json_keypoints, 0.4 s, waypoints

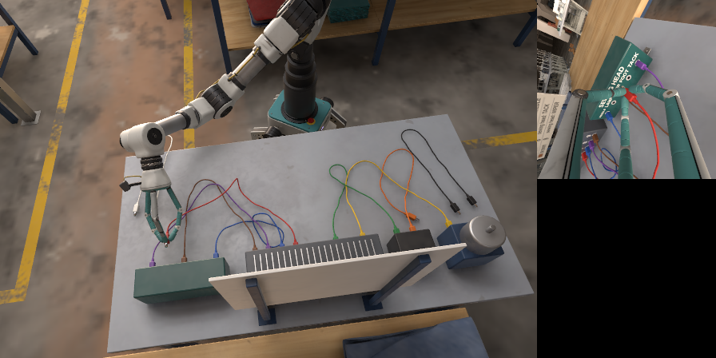R 41 -992 106, 47 -65 -59, -34 48 -81, 8, tips 0 -7 197, 11 5 199, -11 2 199. Base. Camera 506 -1121 1039, -27 40 -87, 88 47 -6
{"arm": {"points": [-15.5, -913.4, 177.2, 46.0, -998.4, 117.2, 36.4, -984.9, 94.8], "thumb": [0.0, -7.4, 197.3], "index": [10.8, 5.4, 198.9], "middle": [-11.2, 2.4, 198.6]}, "base": [0.0, 0.0, 0.000]}

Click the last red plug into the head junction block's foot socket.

{"arm": {"points": [-4.7, -940.8, 128.7, 56.8, -1027.5, 70.7, 45.9, -1012.0, 44.8], "thumb": [0.0, 7.6, 191.3], "index": [-12.5, -7.4, 188.1], "middle": [13.5, -7.9, 187.9]}, "base": [0.1, 0.0, 0.000]}
